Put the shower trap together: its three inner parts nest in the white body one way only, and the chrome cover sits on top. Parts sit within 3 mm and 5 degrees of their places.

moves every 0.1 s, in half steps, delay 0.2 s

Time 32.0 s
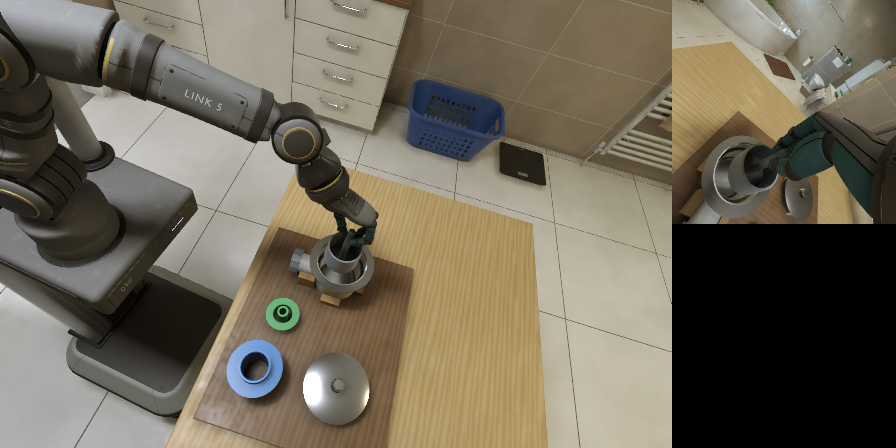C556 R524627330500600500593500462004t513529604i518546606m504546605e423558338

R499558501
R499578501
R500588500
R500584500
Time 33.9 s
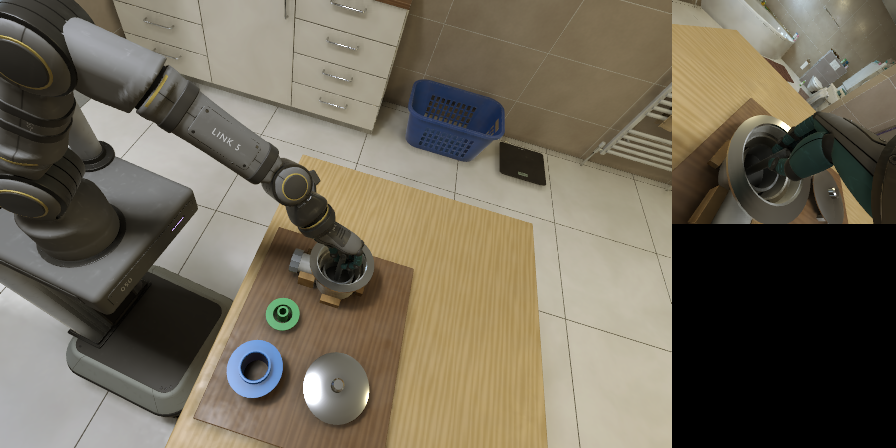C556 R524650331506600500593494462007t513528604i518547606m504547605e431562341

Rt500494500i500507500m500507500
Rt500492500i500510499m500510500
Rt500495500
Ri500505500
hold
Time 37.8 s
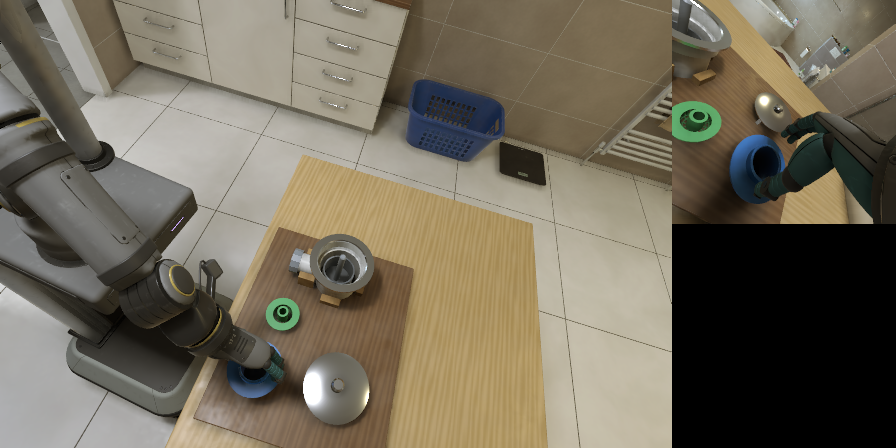C556 R489651283500600500593499462068t513499605i518580606m504580605e414557328

R501526499
R501518499t500502500i500499500m500497500
R500514500t500508500i500493500m500492500
Rt500512500i500490500m500488500
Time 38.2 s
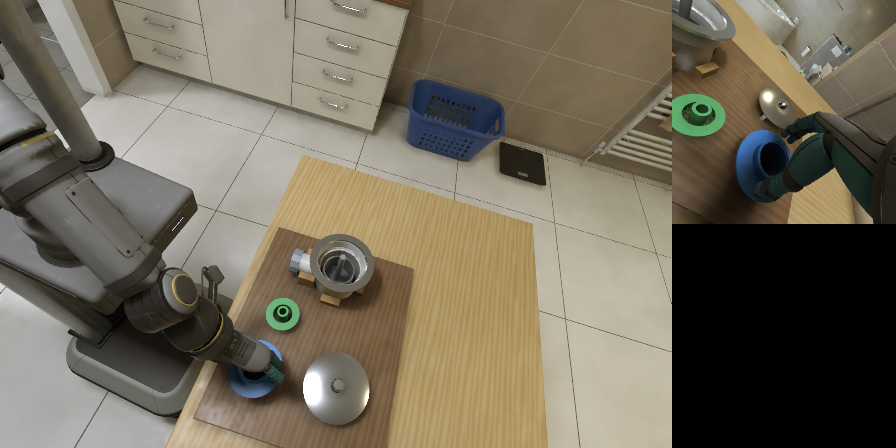C556 R489656283500600500593500462068t513499605i518580606m504580605e415558325

Rt500511500i500490500m500489500
R501502499t500504500i500492500m500495500
Rt500498500i500496500m499500500
Rt500503500i499499500m500499500
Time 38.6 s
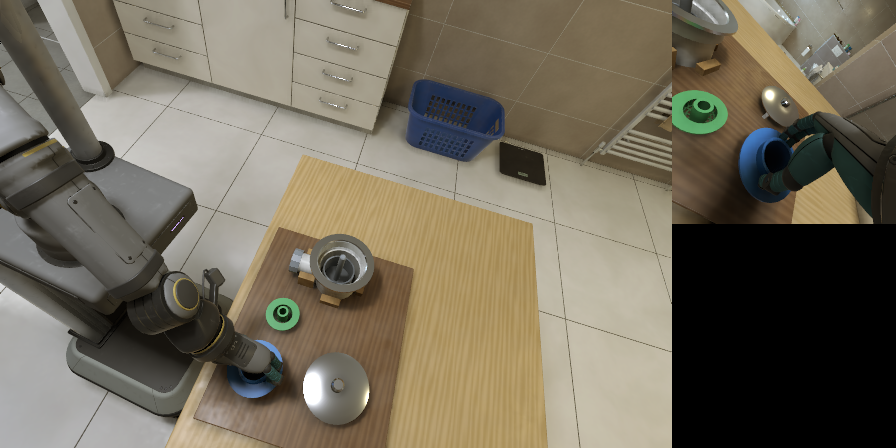C556 R489658283500600500593500462049t513509605i518571606m504570605e416558324

Rt500511499i499496499m500497499
Rt501518498i499492499m500494499
R499492499i500491499
R499480499t501517498i500489499m500492499
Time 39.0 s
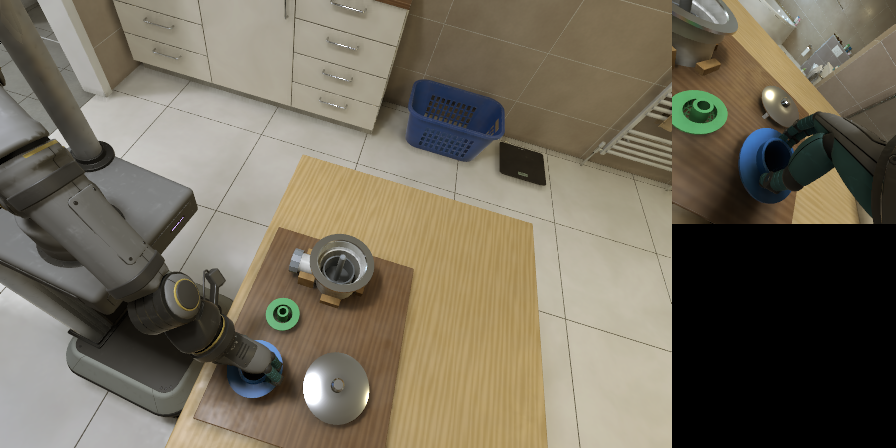C556 R489658283500600500593500462046t513509605i518569605m503569605e416558324

R501456501
R505432506
R516410518
R530396540
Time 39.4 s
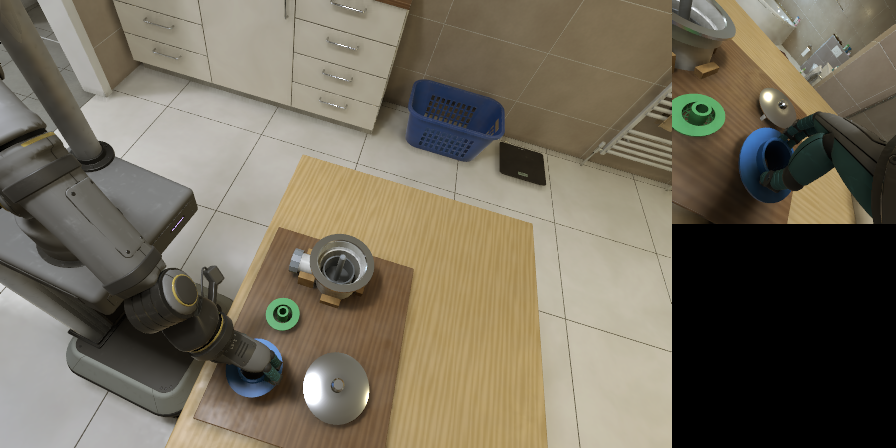C556 R489654283500600500593500462045t513510605i518568605m503568605e415558325

R549398564500500500500
R565408584
R578426599
R584444610
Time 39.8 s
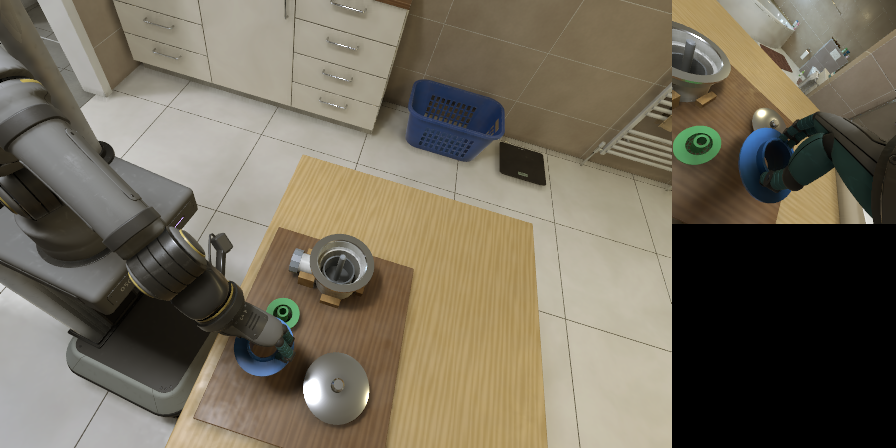C556 R495637292500600500593500463045t513510605i518568605m503568605e410555335

R588460614
R590472618
R591482617
R590490616
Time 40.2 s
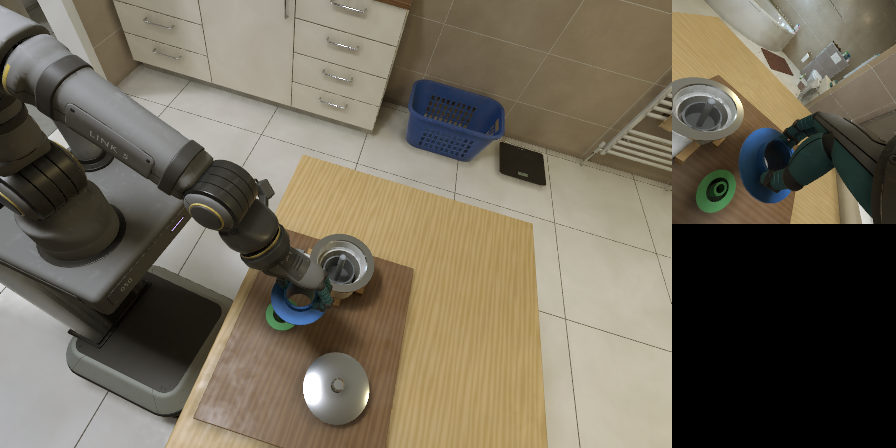C556 R507630307500600500593500463045t513510605i518568605m503568605e411555336

R579500604
R565506584
R542508556
R524506530
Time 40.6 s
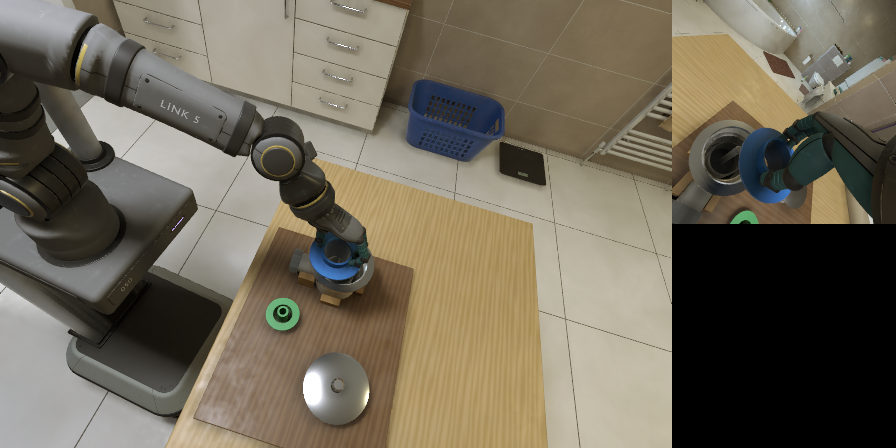C556 R522628327499600500593501462045t513510605i518568605m503568605e422558337

Rt500518498
hold
hold
R499498499
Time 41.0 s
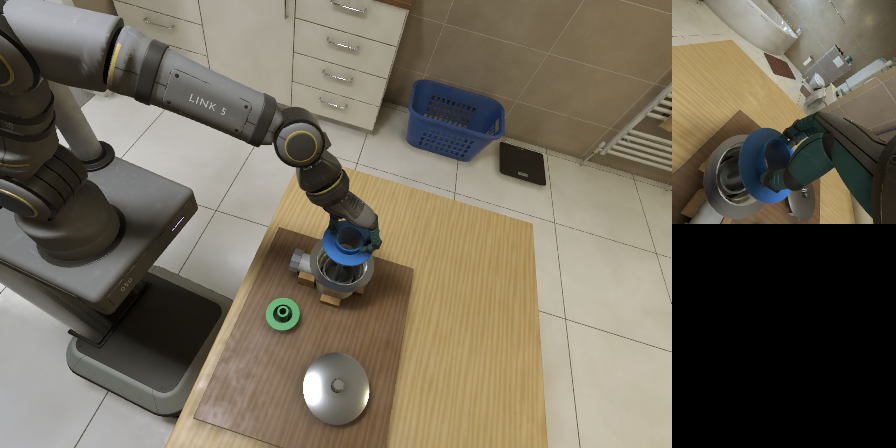C556 R525629331500600500593500462045t513510605i518568605m503568605e424559337

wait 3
R499498499
hold
hold
R500510497
R500522497
R500546497499500501500
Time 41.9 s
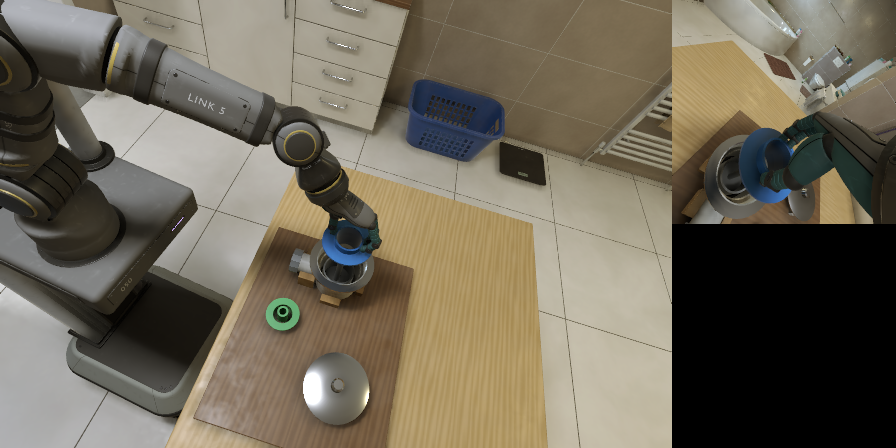C556 R524629331500600500593500462045t513510605i518568605m503568605e424559338

R501562499
R500574500
R501572499
R500560500
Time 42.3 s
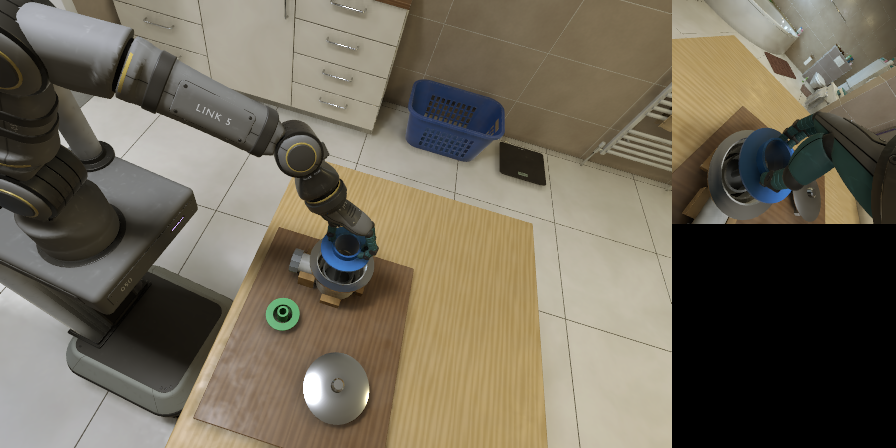C556 R524636331499600499593500462045t513510605i518568605m503568605e426559337

R499546499
R499536499
R499532499e513508494
R500530497e513508494
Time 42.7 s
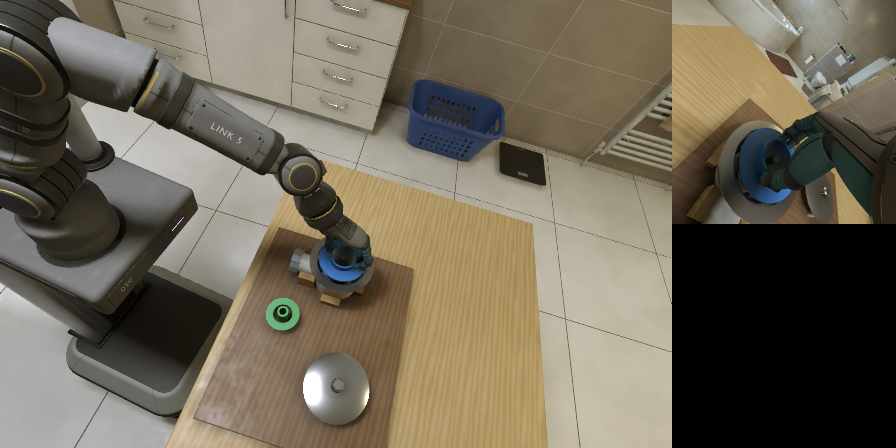C556 R525646331499600499593500462045t513510605i518568605m503568605e430561338

R500528497
R500522497
R500518500
hold
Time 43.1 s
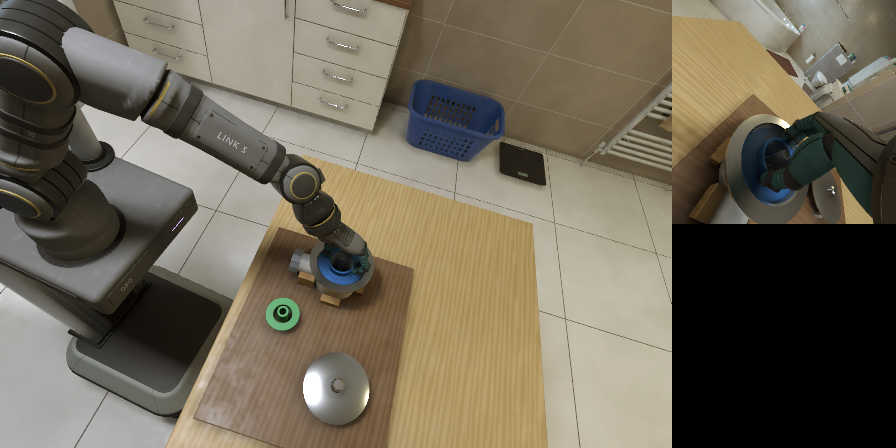C556 R525651330499600499593500462045t513510605i518568605m503568605e432563337

hold
hold
hold
Rt500513498i499492499m501495499
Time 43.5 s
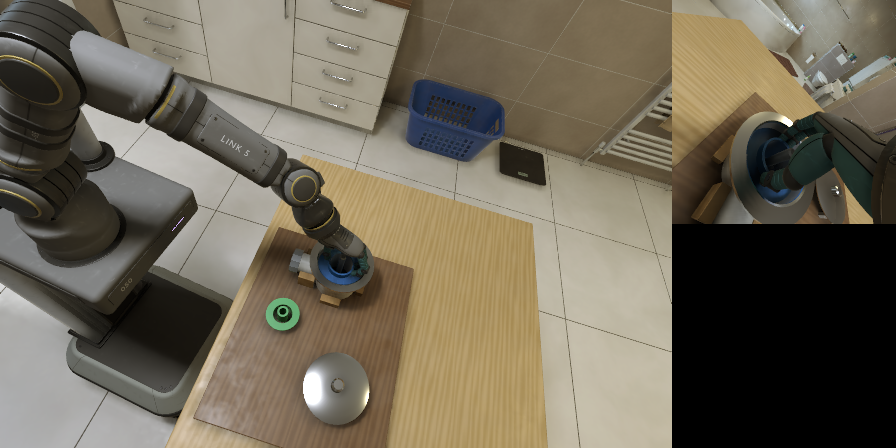C556 R525653331499600499593500462045t513510605i518568605m503568605e433563338

R499496499t500504500i500497500m500498500
Rt500499500i500501500m500501500
Rt500499500i500502500
Rt500499500i500502500m500502500
Rt500498500i500502500m500503500
Rt500496500i500504500m500504500
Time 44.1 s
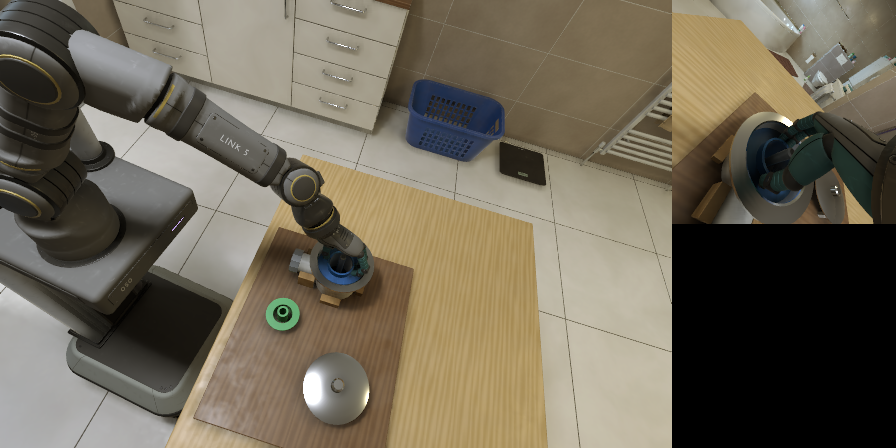C556 R524652331499600499593500462049t512508605i518570606m503569606e433563338

Rt500497500i500503500
R500492497
R500478497m500503500
R495458494
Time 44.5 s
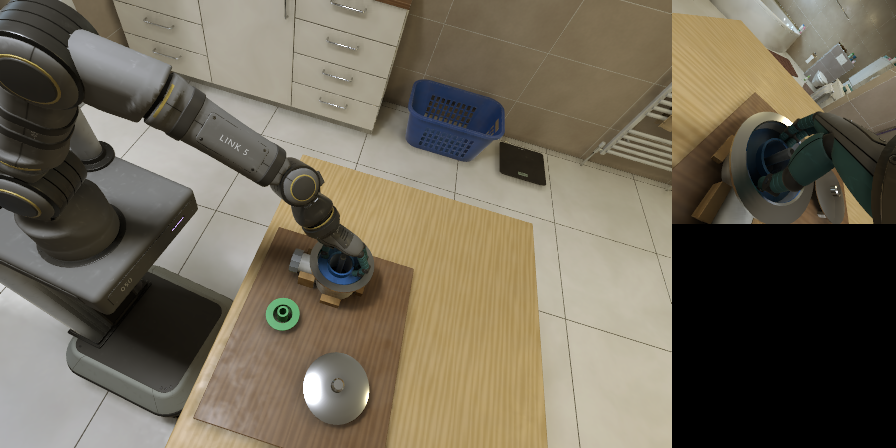C556 R524652331499600499593500462055t512505605i518573606m503572606e433563338

R487436488m500501500
R463434471t500501500m500499500
R434452447m501499500
R409484425t500503500i500496500m501495500
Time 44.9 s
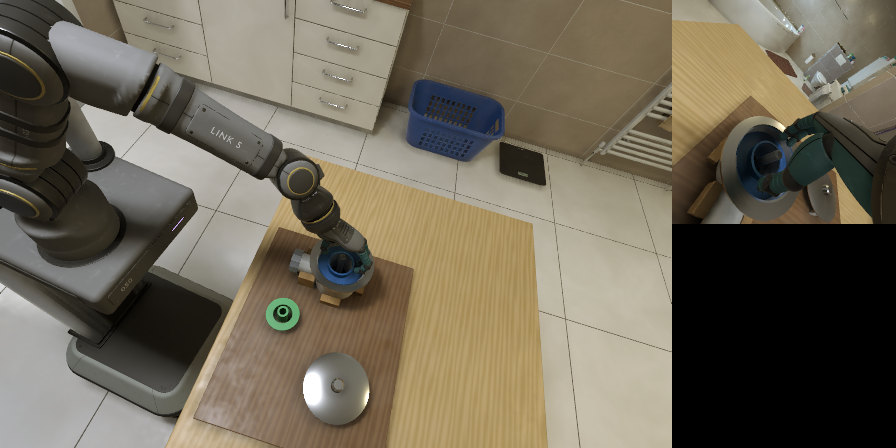C556 R523644329500600499593500462056t512505605i518573606m503574606e428560337

R397514415501500499500t500509500m501495500
R398544416t500509500i500496500m500495500
R409568425t500503500i500495500m500495500
R428578441t500503500m500495500
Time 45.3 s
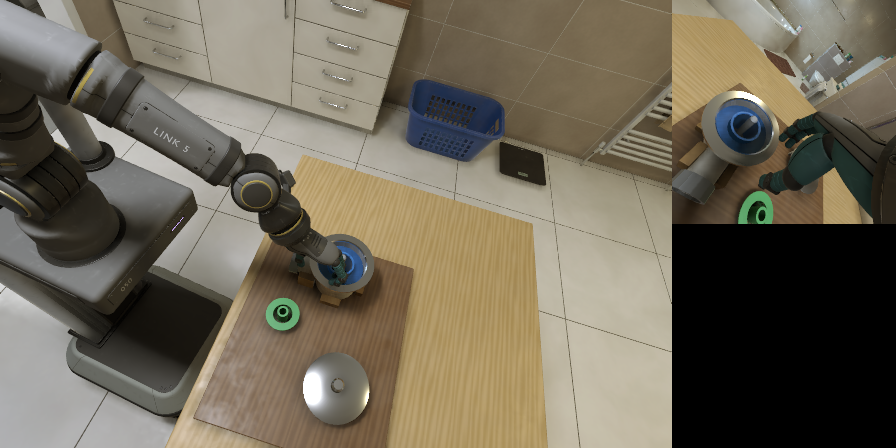C556 R510643319500600499593500463047t512510605i518570606m504570606e419557336

R453574462501500501500t500500499i500499500m500499500
R473556479t501507499i499496499m500498499
R488532489t500500499i500499500
R496514496t500505499i500495499m500496499
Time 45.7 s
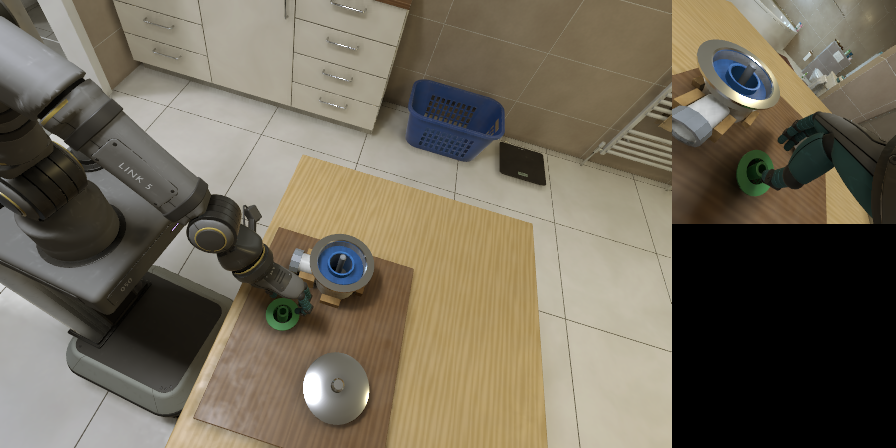C556 R499654310500600500593500462040t513513605i518566606m504566606e416556335

Rt500499500i500499500m500499500
hold
Ri500501501
hold
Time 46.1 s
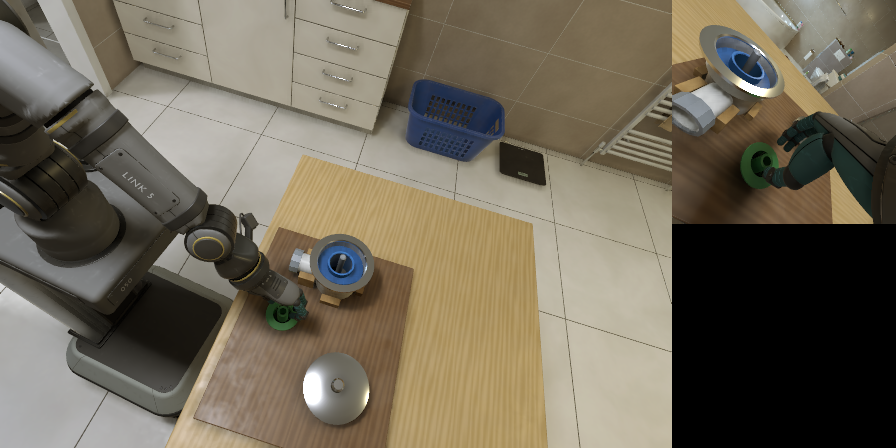C556 R498657309500600500593500462034t513516604i518563605m504563605e418557334

Ri500501500
R501500499
hold
hold
R501500499
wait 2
R501512499
R500524500
R500534500
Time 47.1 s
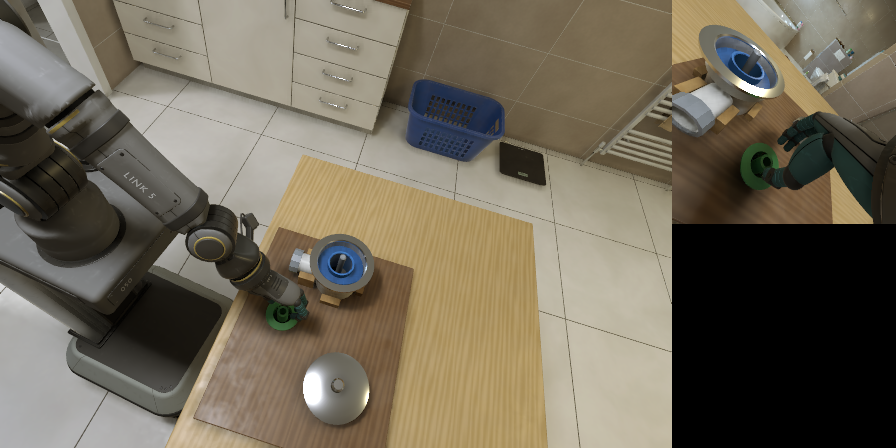C556 R498657309500600500593500462036t513515604i518564605m504564605e418557334

R499534499
R500528497
R500520497t500502500i500497500m500498500
R500514497t500508500i500492500m500492500
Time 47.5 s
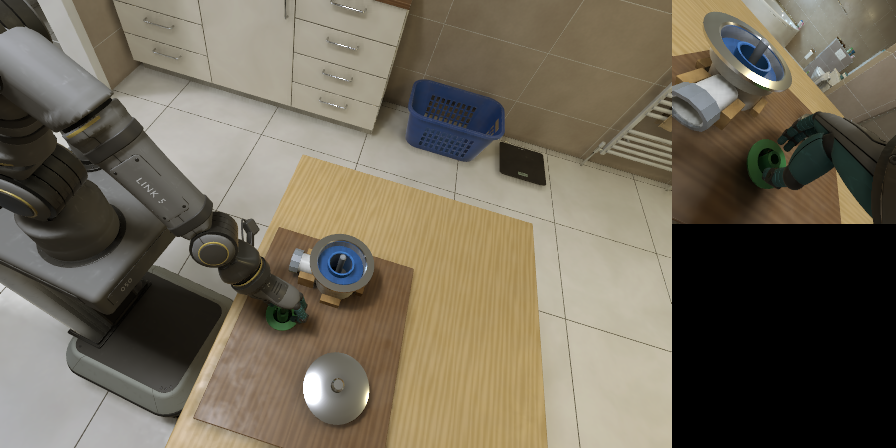C556 R498662309500600500593500463036t513515604i518564605m504564605e422558335

R500508500t500511500i500488500m500489500
Rt500511500i500489500m500489500
R500502500t500501500i500498500m499500500
Rt500505499i500497499m500499500
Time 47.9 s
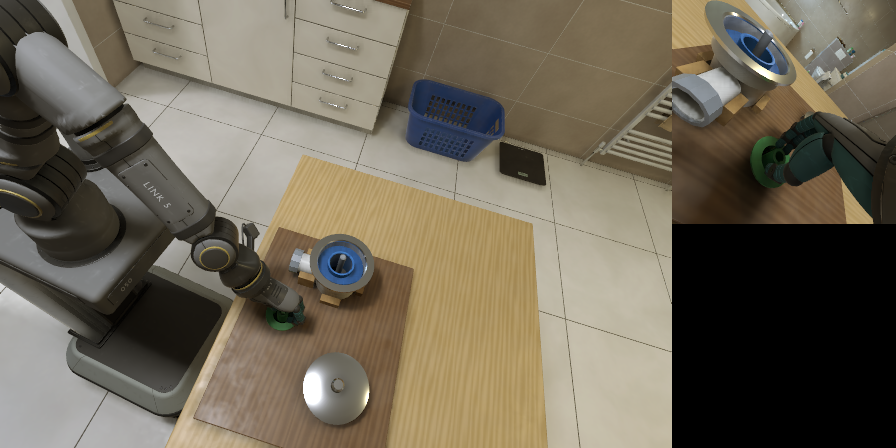C556 R498665309500600500593500462020t513523604i518556605m504555605e425559336

Rt501510497i500494498m500498499
hold
Rt501508498m500497499
R501494499i499494498
R501484499m500497499
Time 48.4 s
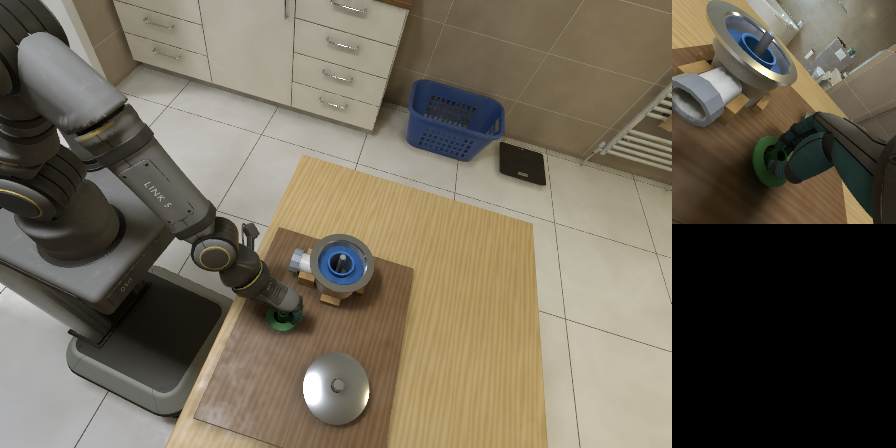C556 R498665309500600500593500462014t513526604i518553605m503554605e425559337

R501466499
R500446500
R505424503
R515404511
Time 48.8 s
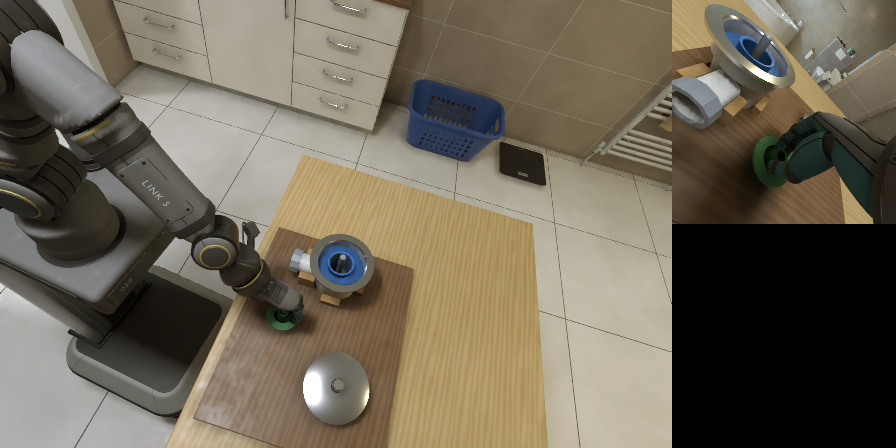C556 R498663309500600500593500462014t513526604i518553605m503553605e423559336

R531396523
R550398541
R568412555
R584428567
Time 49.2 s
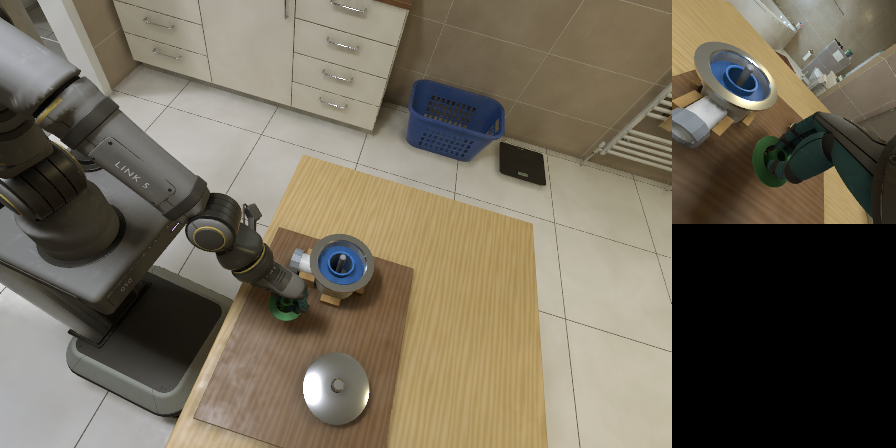C556 R500650310500600500593500462014t513526604i518553605m503553605e414556335

R591450572
R594470575
R583488566
R566502553t500509498
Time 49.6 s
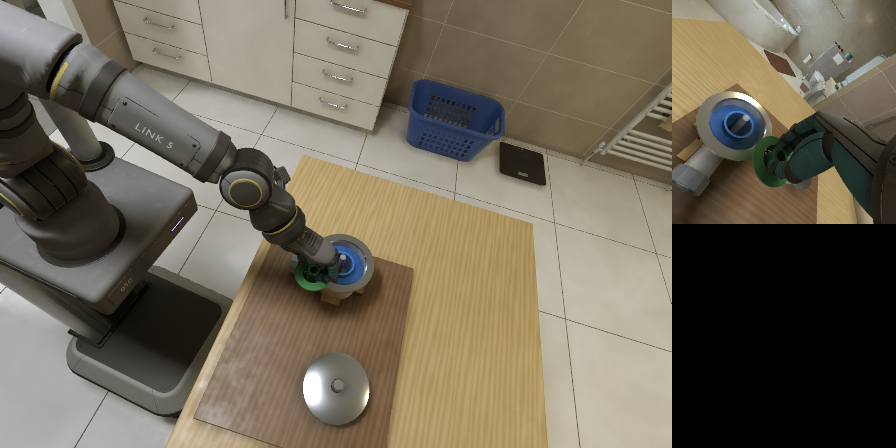C556 R512637320500600500593500463014t513526604i518553605m503553605e416556336

R543508534t500508498
R523506517
hold
hold
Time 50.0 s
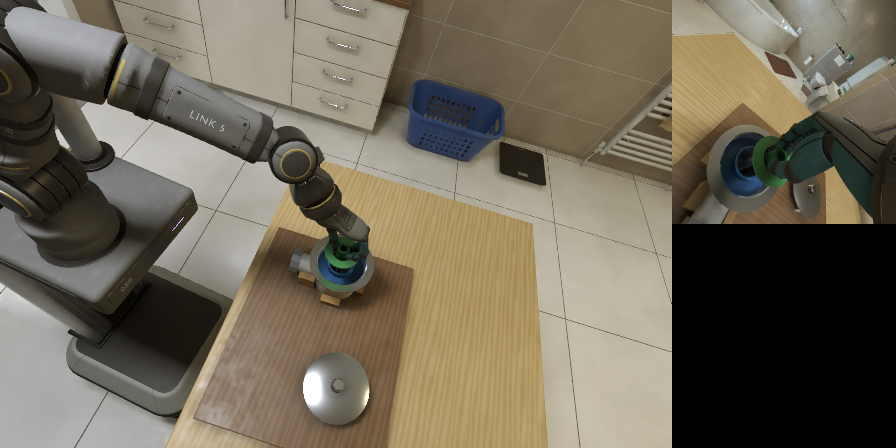C556 R523636330500600500593500462014t513526604i518553605m503553605e425559335

hold
R500506500499500499500
R500512503497500500500
R500518503e507504496
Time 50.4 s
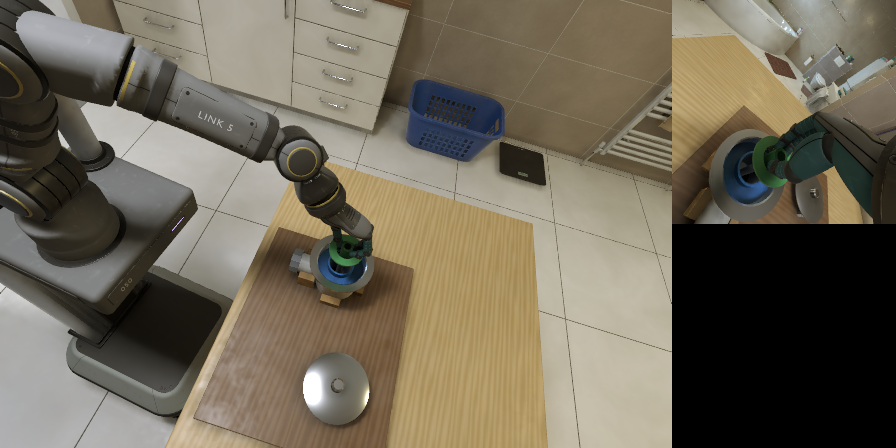C556 R525637331500600500593500462014t513526604i518553605m503553605e427560335

R499520501e507504493
R499522499
R499526499
R500530500
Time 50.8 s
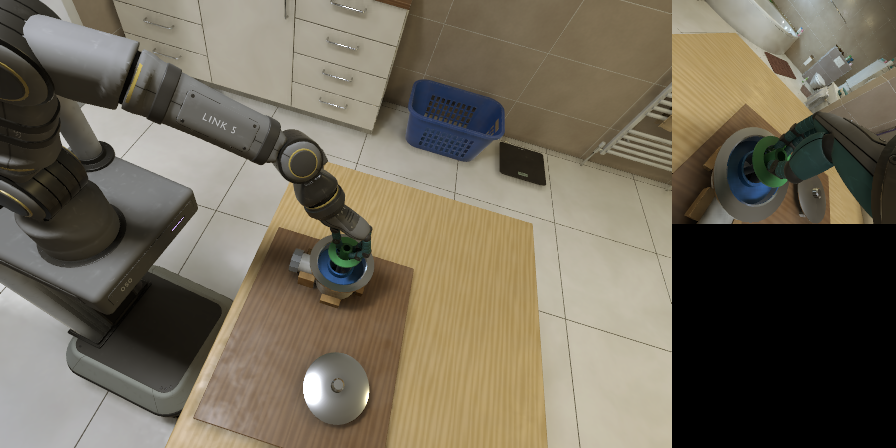C556 R525639331500600499593500462014t513526604i518553605m503553605e427560335

R500536500
R500536500
R500534497
R500528497
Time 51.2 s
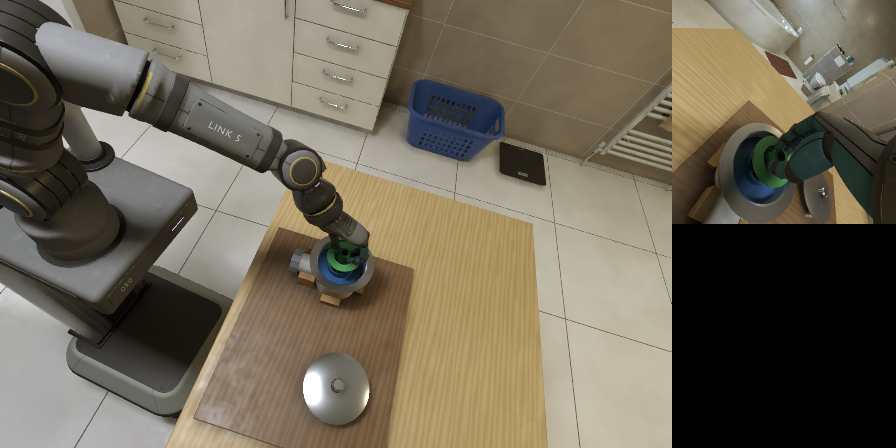C556 R524644331500600499593500462014t513526604i518553605m503553605e429561334

R500524497
hold
hold
hold
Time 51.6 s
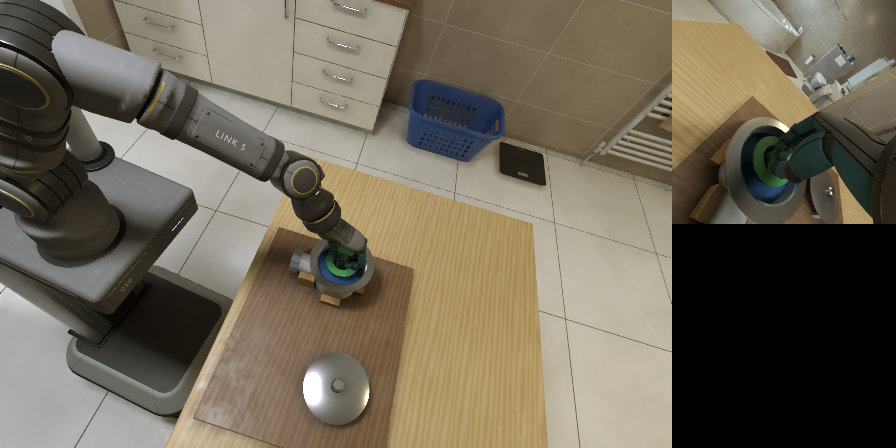C556 R525649331500600499593500462014t513526604i518553605m503553605e431562335

hold
Rt500504499i500498499m500498499
R500498500t500499500i500499500m500499500
Ri500501500m500501500
Rt500498500i500502500m500502500
Rt500498500i500502500m500503500
Rt500497500i500503500m500503500
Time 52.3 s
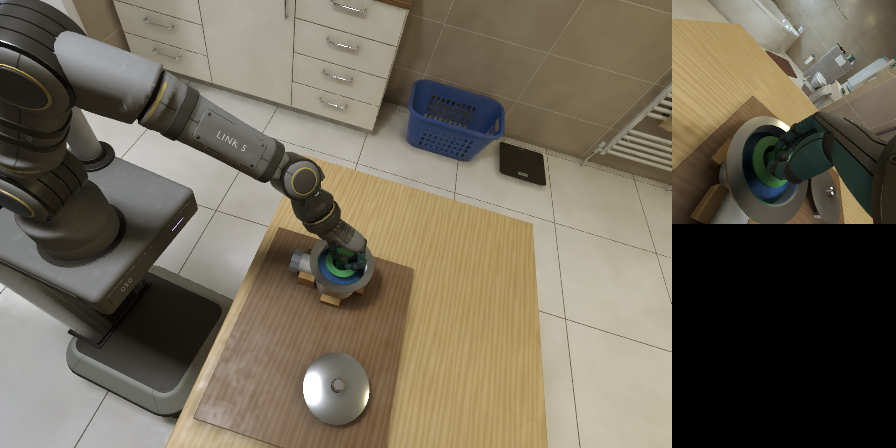C556 R525649331500600499593500462017t513524604i518554605m503554605e432562335

R500498497t500492500i500507500m500508500
Ri500507500
hold
hold
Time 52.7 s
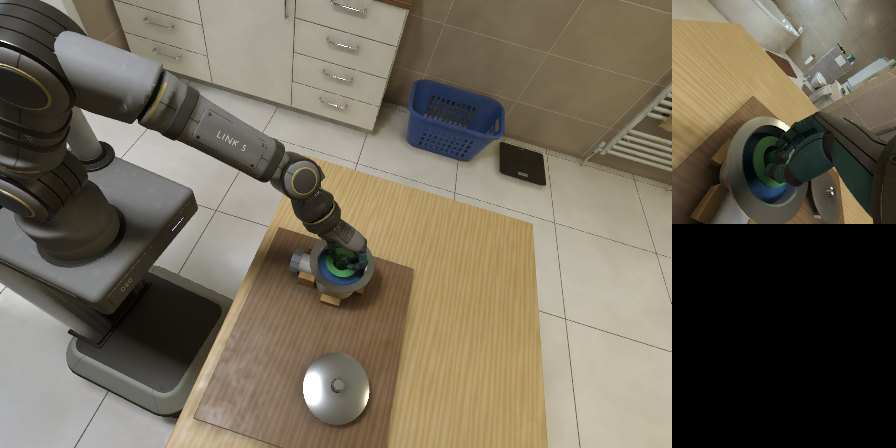C556 R525649331500600499593500462027t512519604i518559605m503560605e432562335

R499484499i500501500
R499468496t500498500i500502500m500502500
R499448474
R499438448
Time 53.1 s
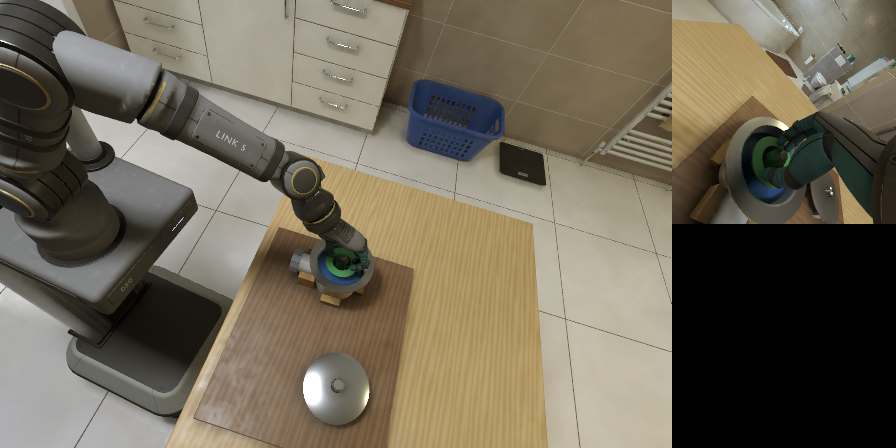C556 R525647331500600499593499462035t512516604i518563605m503563605e431562335

R498448408
R497466377
R498488357
R497506347
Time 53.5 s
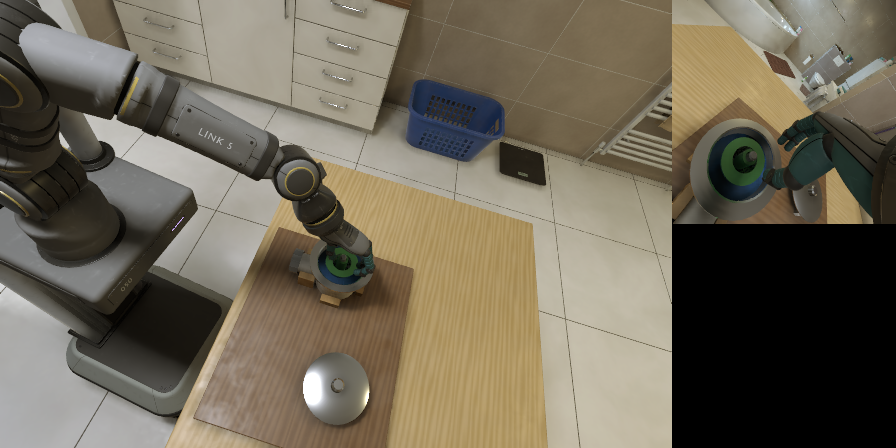C556 R524640323500600499593499462037t512514604i518564605m503565605e428561333

R497522347
R497536350
R498554360500500500500
R499568375
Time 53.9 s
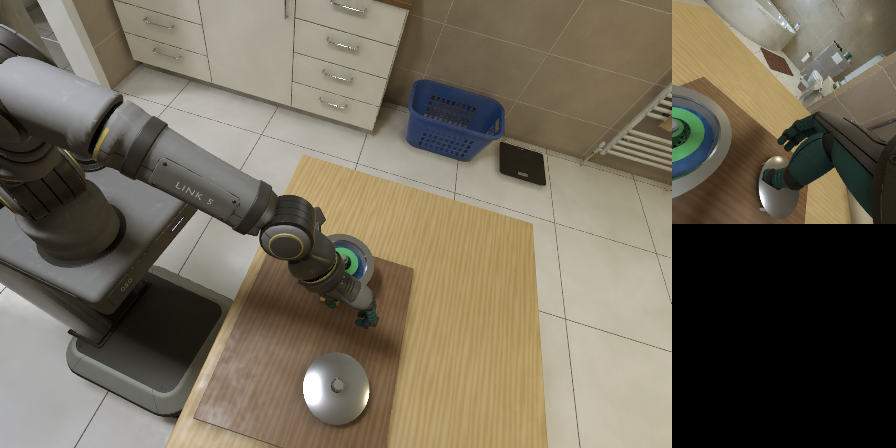C556 R524641299500600499593500463037t512514604i518564605m503565605e428563324

R497570406501500499500
R498564438501500499500
R499542469
hold
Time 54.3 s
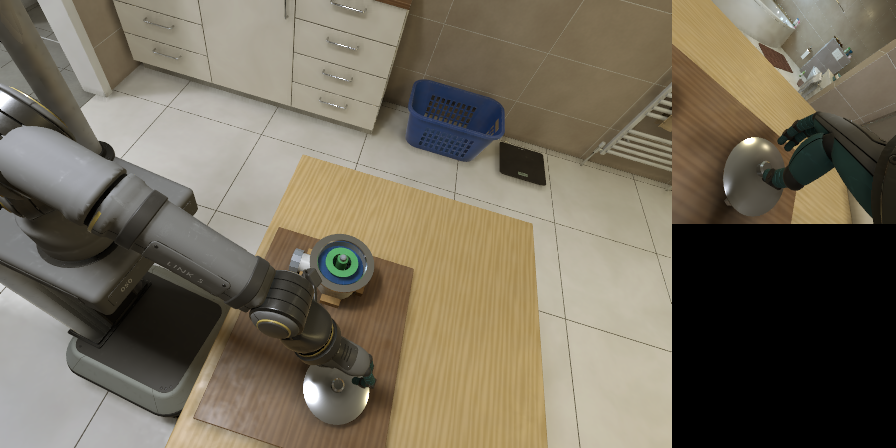C556 R524651280500600500593500463037t512514604i518564605m503565605e432570312

hold
hold
hold
R499500499
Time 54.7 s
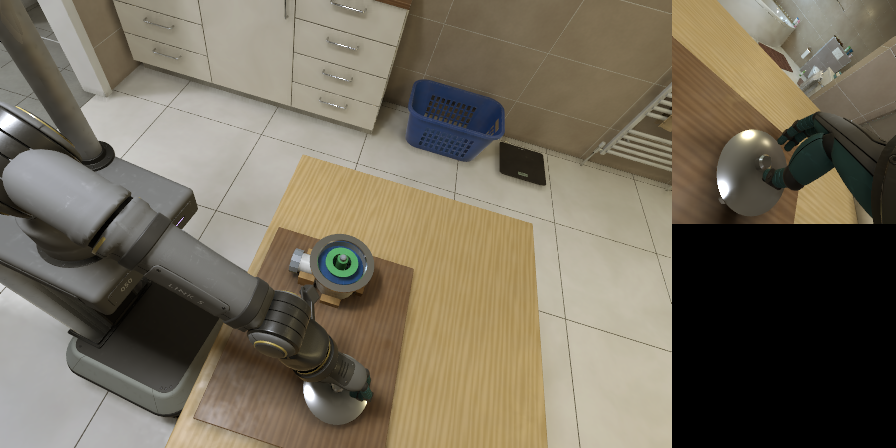C556 R524655278500600500593500463037t512514604i518564605m503565605e433573309

R499502499
R499512499
R500524500
R500534500
R500538500
R500532500
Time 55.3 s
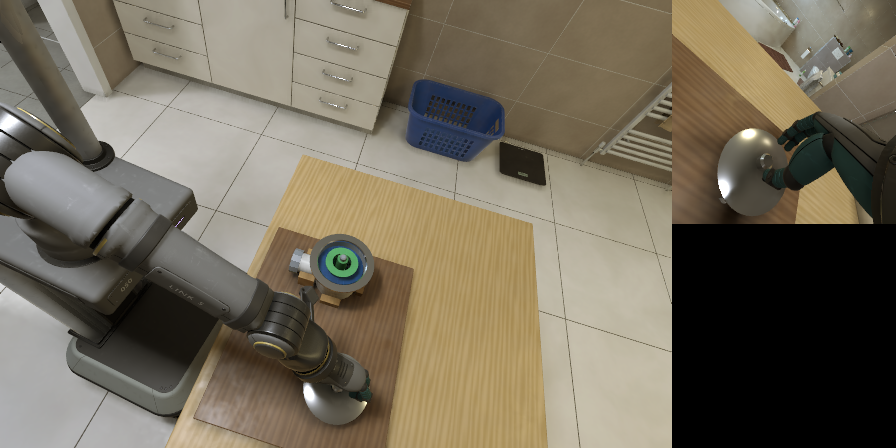C556 R524656278500600500593500463037t512514604i518564605m503565605e433573309

R500524500t501503500i500498500m501497500
R500514500t501509500i500492500m501492500
R499508499t500512500i500489500m500488500
Rt500511500i500489500m500489500
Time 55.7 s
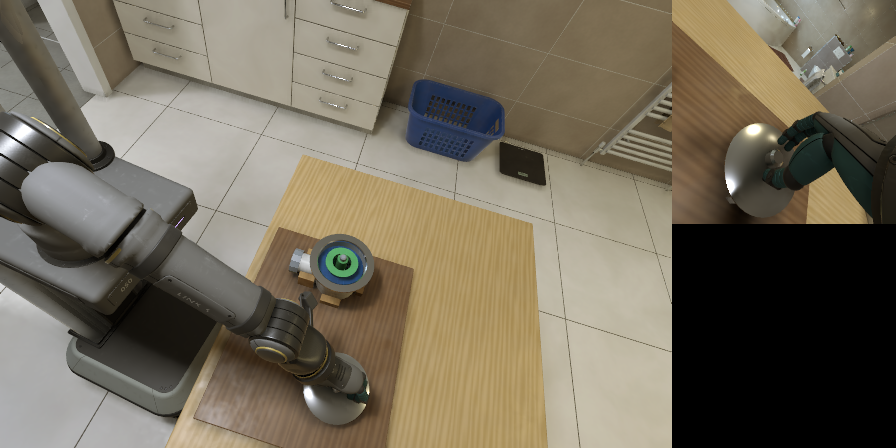C556 R524662278500600500593500463037t512515604i518564605m503564605e435575308

Rt500503500i500498500m500499500
Rt501507498i500496499m500499499
Rt501513495i499493497m500498498
Rt501514495i499492497m500496498
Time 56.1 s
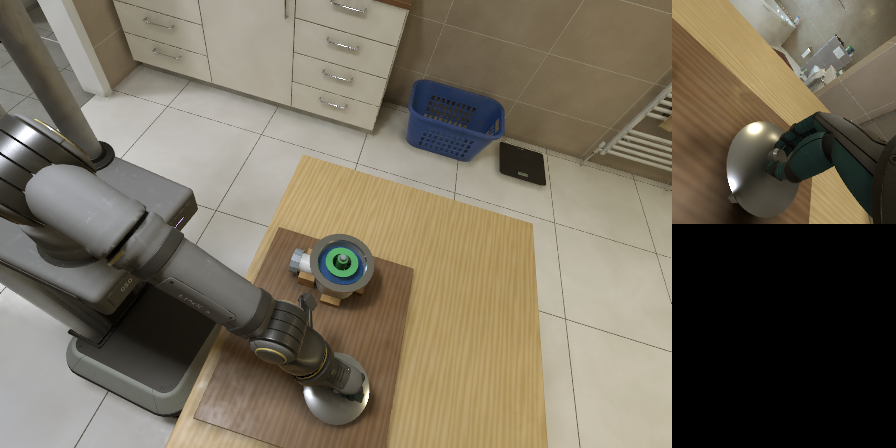C556 R524663278500600500593500463018t513524605i518555605m503555605e436575308

Rt501514496i499490497m500495499
R500492500t501513496
R500482500
R500462500
R500438503
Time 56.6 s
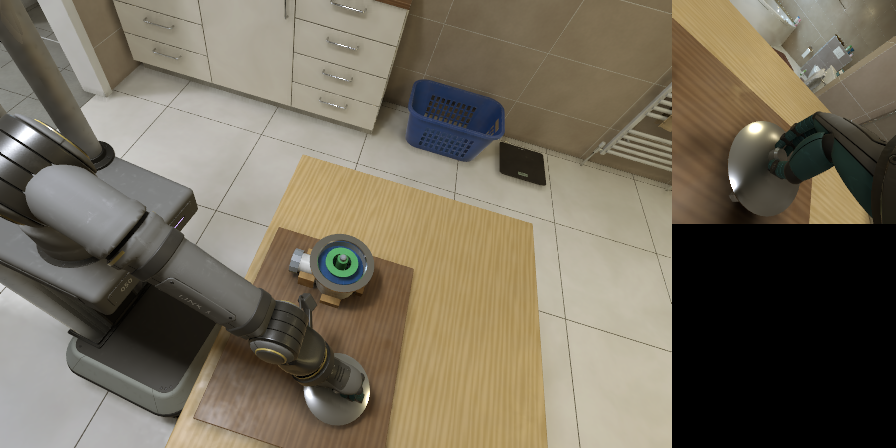C556 R524663278500600500593500463015t513526604i517554605m503554605e436575308

R501416516
R501400537
R501396564e468456542
R502404592
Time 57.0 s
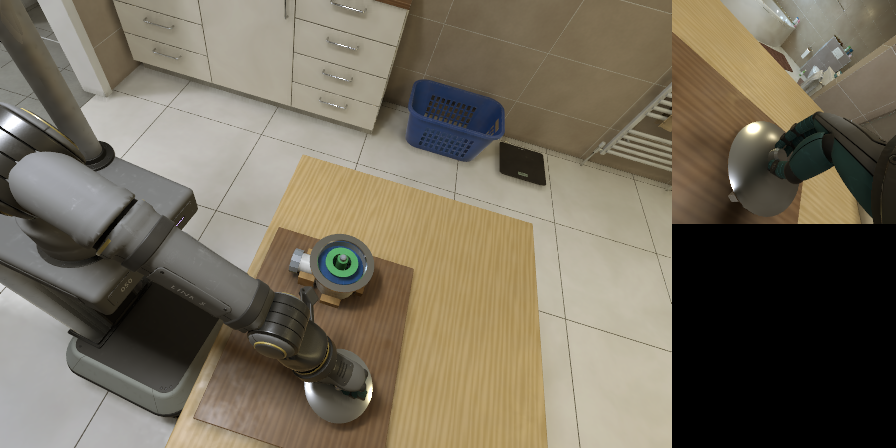C556 R524655278500600500593500462015t513526604i517554605m503554605e433572309

R501422612
R501440625
R501456633
R502466638
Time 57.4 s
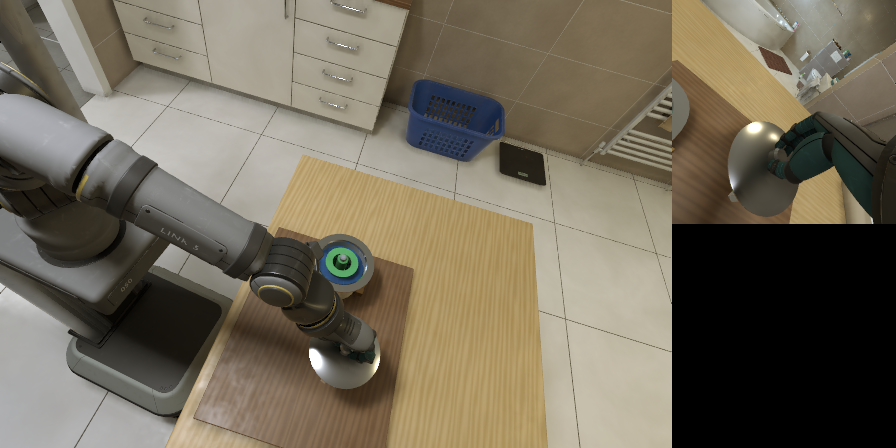C556 R524640290500600500593500462015t513526604i517554605m503554605e428565317

R502478638
R502490635
R502500619
R502506595m501495498
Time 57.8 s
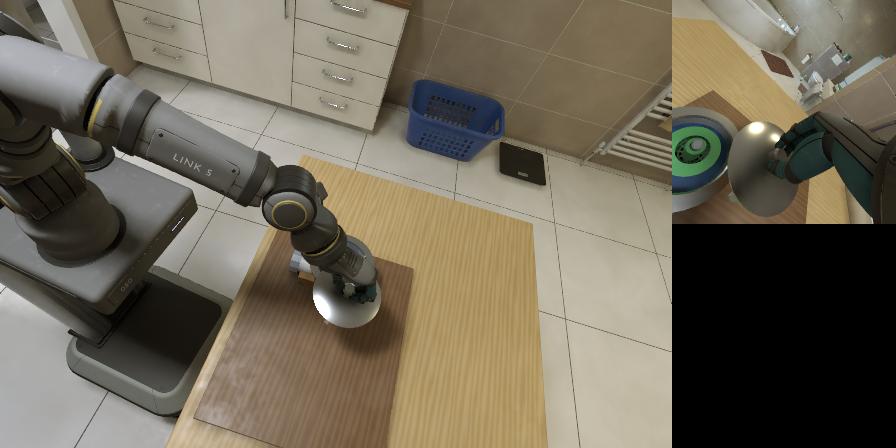C556 R524634312500600500593500463015t513526604i517554605m503554605e425561328

R501506564
R501504534
hold
hold
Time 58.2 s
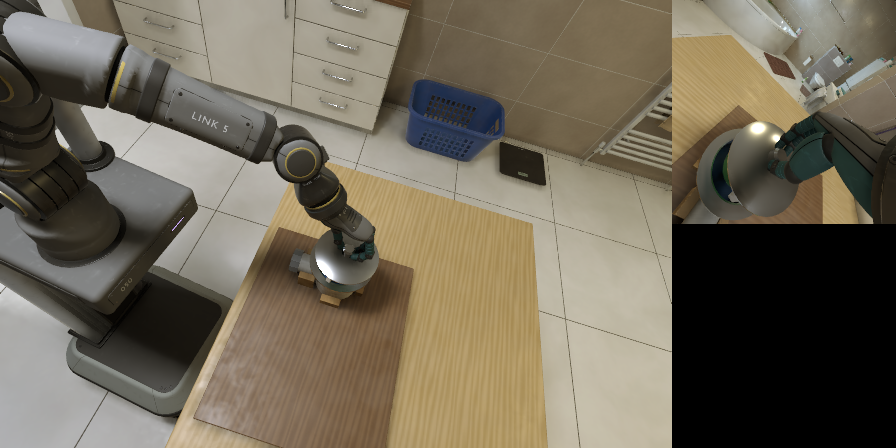C556 R525634329500600500593500462015t513526604i517554605m504554605e426560333

hold
R497508500499500499500
R496516501495500497500
R496524501
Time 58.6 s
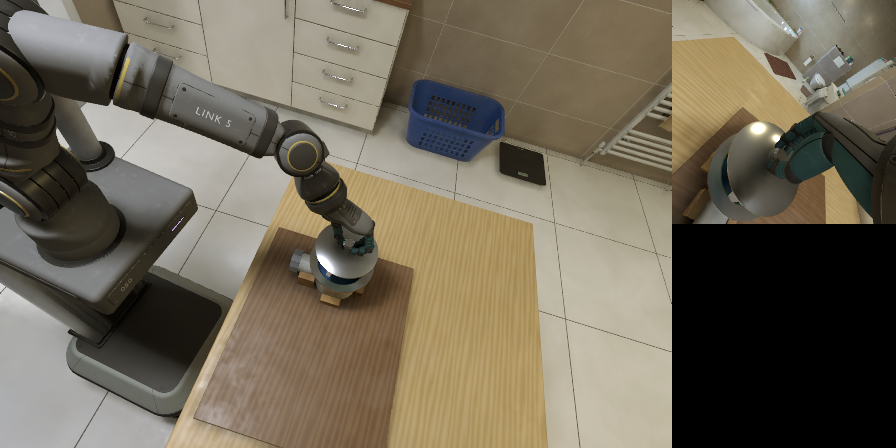C556 R525634331500600500593500462015t513526604i517554605m504554605e426560334

R497526500
R499524499
R499522499
R499520499
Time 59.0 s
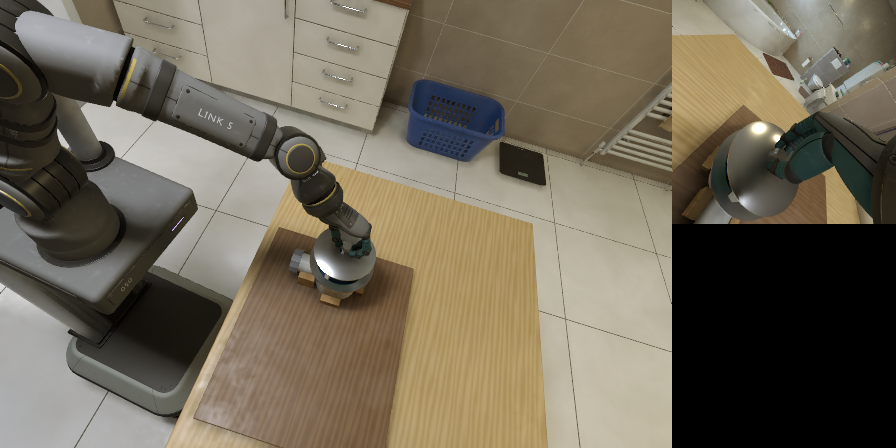C556 R524638331501600497593498462015t513526604i517554605m504554605e426560335

R500516497
R500510497
hold
hold
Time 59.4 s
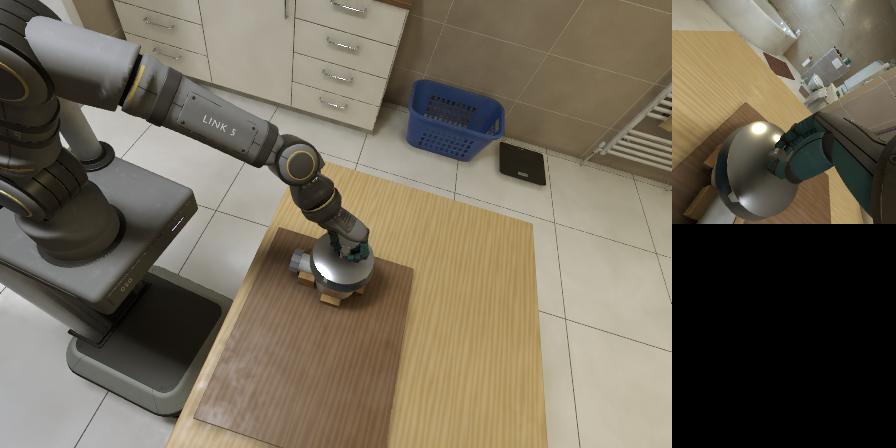C556 R524641331501600497593498462015t513526604i517554605m504554605e427560335

R500500500
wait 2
Rt500506499i500495499m500497499
R499498499t500499500i500499500m500499500
Ri500501500m500501500
Rt500499500i500502500m500502500
Rt500499500i500503500m500503500
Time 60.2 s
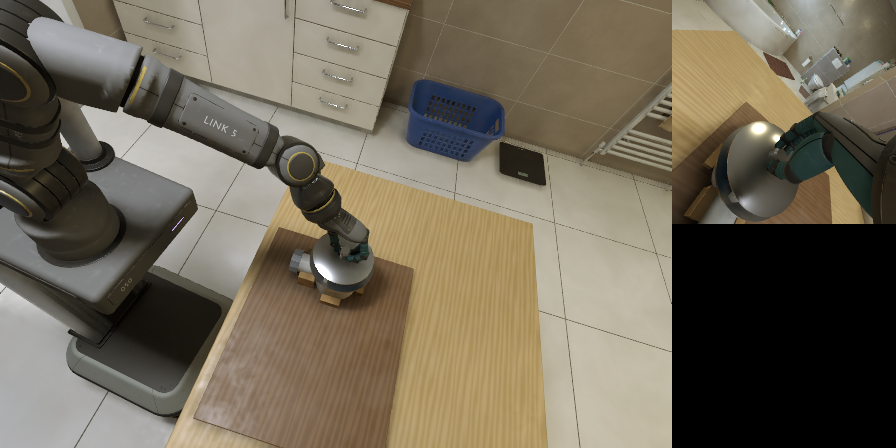C556 R524641331501600497593498462016t513525604i518554605m504554605e428560335

Rt500498500i500503500m500503500
Rt500492500i500507500m500508500
R501498499
Rt500494500
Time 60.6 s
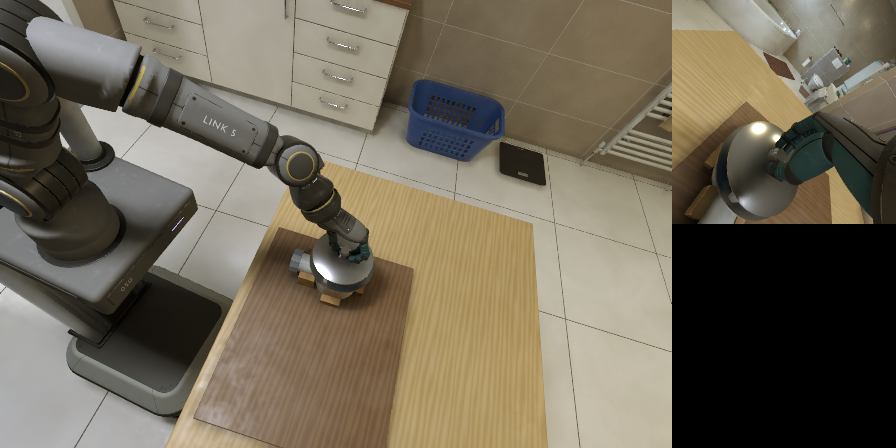C556 R524641331501600497593498462022t512523604i518558605m504557605e428560335

Rt500497500
R499492499
R499480499
R497456500
